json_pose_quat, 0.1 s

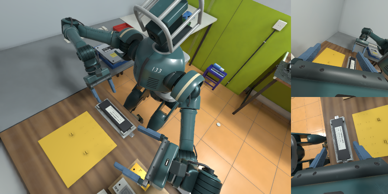R 329 -50 136, -3 56 -83, 100 3 -2, 80. L 453 252 306, 28 -95 -16, -96 -29 2, 110. Base. Camera 567 331 715, -52 -34 -78, -70 70 16
{"right": {"position": [0.329, -0.050, 0.136], "rotation": [0.217, -0.669, -0.682, -0.201], "gripper": 0.080}, "left": {"position": [0.453, 0.252, 0.306], "rotation": [0.391, 0.615, -0.450, 0.516], "gripper": 0.110}, "base": [0.000, 0.000, 0.000]}

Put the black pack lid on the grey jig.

{"right": {"position": [0.329, -0.058, 0.145], "rotation": [0.217, -0.669, -0.683, -0.199]}}
